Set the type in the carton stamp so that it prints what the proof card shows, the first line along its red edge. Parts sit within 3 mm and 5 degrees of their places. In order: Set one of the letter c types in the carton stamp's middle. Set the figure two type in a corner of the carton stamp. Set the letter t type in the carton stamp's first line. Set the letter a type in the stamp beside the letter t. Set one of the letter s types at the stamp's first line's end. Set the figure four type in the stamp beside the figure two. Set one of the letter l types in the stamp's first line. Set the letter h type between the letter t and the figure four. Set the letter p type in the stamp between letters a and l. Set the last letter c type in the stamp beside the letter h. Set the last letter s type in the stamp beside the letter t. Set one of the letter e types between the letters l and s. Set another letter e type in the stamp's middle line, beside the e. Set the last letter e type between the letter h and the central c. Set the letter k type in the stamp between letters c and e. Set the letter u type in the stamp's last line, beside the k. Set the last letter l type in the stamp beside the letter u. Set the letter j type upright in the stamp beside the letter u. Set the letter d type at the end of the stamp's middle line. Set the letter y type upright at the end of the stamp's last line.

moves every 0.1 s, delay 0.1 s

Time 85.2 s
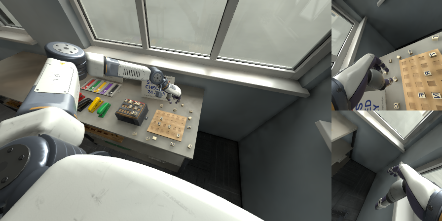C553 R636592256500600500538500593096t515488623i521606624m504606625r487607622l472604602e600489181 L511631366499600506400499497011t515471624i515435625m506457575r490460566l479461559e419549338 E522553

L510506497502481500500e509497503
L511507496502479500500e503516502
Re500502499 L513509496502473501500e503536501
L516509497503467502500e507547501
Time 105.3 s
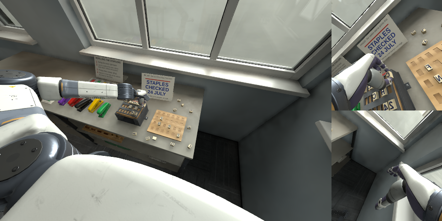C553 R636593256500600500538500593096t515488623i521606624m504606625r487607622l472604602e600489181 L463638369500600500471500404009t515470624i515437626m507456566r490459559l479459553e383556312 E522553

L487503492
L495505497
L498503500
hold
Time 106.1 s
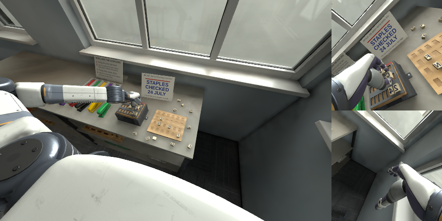C553 R636592257500600500538500593096t515488623i521606624m504606625r487607622l472604602e600489181 L454638363500600500469500405009t515470624i515437626m507456566r490459559l479459553e378555305 E522553

L500507501t502494498r499499499
L499505500
L500504500
L500504500
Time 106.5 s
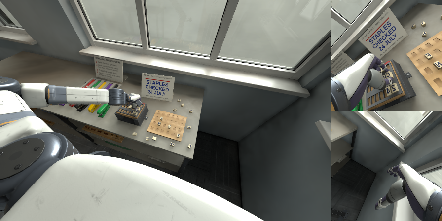C553 R636593256500600500538500593096t515488623i521606624m504606625r487607622l472604602e600489181 L454641363500600500470500405009t516470624i515437626m507456566r490459559l478459553e379556306 E522553

L500505500
hold
hold
hold
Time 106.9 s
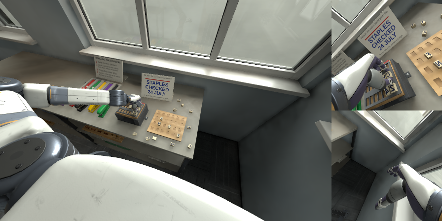C553 R636593256500600500538500593096t515488623i521606624m504606625r487607622l472604602e600489181 L454643363500600500470500405009t516470624i515437626m507456566r490458559l478459553e379557307 E522553

Lt500496500i501505499
Lt500499500i500502500
Lt500501500i500499500
Lt500503500i499497500
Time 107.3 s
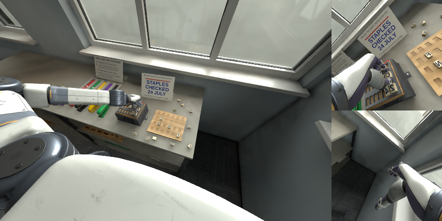C553 R636593256500600500538500593096t515488623i521606624m504606625r487607622l472604602e600489181 L454643363500600500470500405009t516471624i515437626m507456566r490458559l478459553e379557307 E522553

Lt500504500i499495500
Li500496500
hold
hold
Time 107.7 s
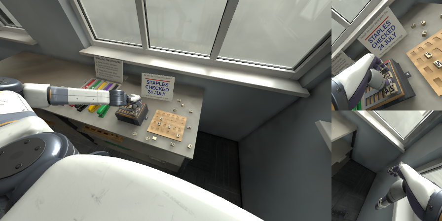C553 R636593256500600500538500593096t515488623i521606624m504606625r487607622l472604602e600489181 L454643363500600500470500405014t515473624i515432626m507456566r490458559l478459553e379556307 E522553

hold
Lt501503500
hold
hold
hold
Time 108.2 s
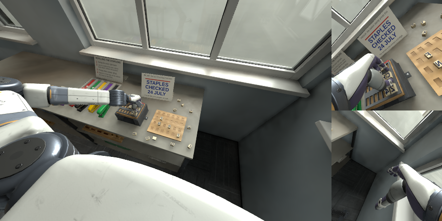C553 R636593256500600500538500593096t515488623i521606624m504606625r487607622l472604602e600489181 L454643363500600500470500405015t516474624i515432626m507456566r490458559l478459553e379556307 E522553

L500499500t500503500
L501497501t500504500
L501489501
L502481496500503500500t500502500
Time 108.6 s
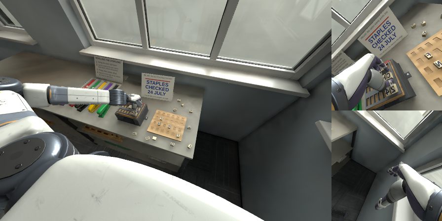C553 R636593256500600500538500593096t515488623i521606624m504606625r487607622l472604602e600489181 L454642363500600500470500405018t516476624i515432626m507456566r490458559l478459553e379556307 E522553

L508483479500513500500t500498500i500499499m500500502r500500502l500500502
L515493459500524500500m500499504r500500503l500501504
L520507446500533500500r500500504
L522518442500539500500t499499501m500499503l501501503
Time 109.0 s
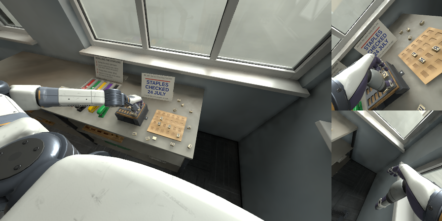C553 R636593256500600500538500593096t515488623i521606624m504606625r487607622l472604602e600489181 L458637352500600500449500414017t516475624i515431625m507456569r490459561l478460556e376555302 E522553

L523525442499542500500r500500502l501501503
L522527444499541500500i500501500m499500502r500500502l500500501
L519527451500535500500l500500501e509506515
L515525461500525499500m500500502r500500501e512506518
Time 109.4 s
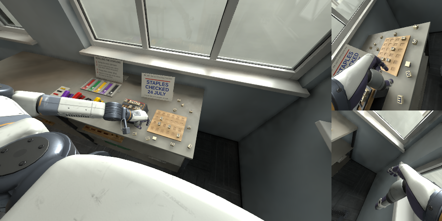C553 R636593256500600500538500593096t515488623i521606624m504606625r487607622l472604602e600489181 L467646329500600500411500455017t515475625i515431625m506455571r490459564l478461559e376556301 E522553

L510522475499515499500r500501501
L505518487499508500500m500500501
L501511496m500501501r500501501
hold
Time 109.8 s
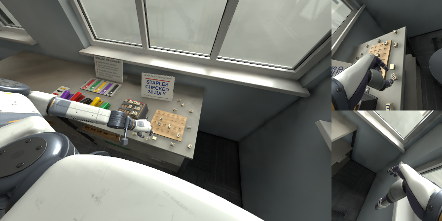C553 R636592257500600500538500593096t515488623i521606624m504606625r487607622l472604602e600489181 L471654320500600500403500474017t515475625i515431625m506455573r490460565l478461559e380558307 E522553

Lm500501501
hold
L501502500
L501510501
L501519500
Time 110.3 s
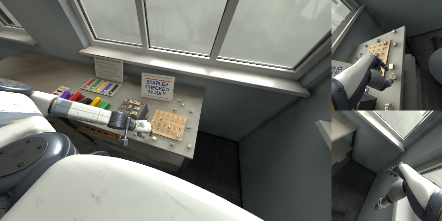C553 R636592257500600500538500593096t515488623i521606624m504606625r487607622l472604602e600489181 L471655320500600500403500474016t515475625i515431625m506457574r490460566l478461559e380559308 E522553

L501520500
L500516500
L500508501
L500503500
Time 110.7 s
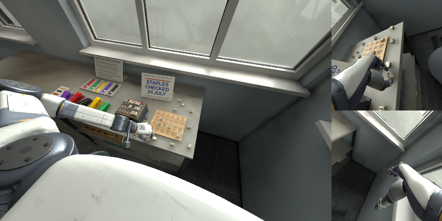C553 R636592256500600500538500593096t515488623i521606624m504606625r487607622l472604602e600489180 L471663320500600500403500474016t515475625i515431625m506457574r490460566l478461559e383563310 E522553

hold
hold
Lt500494500i500504500
hold
Lt500494500i500504500
